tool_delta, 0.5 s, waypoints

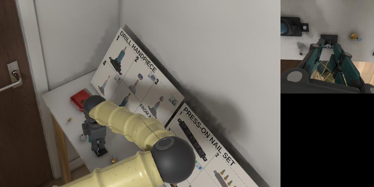R -74 1440 845, 0 100 0, 33 0 -94, 26. Camera 1505, 5 80 60, 100 -7 0

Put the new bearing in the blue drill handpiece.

R501503518500500500500
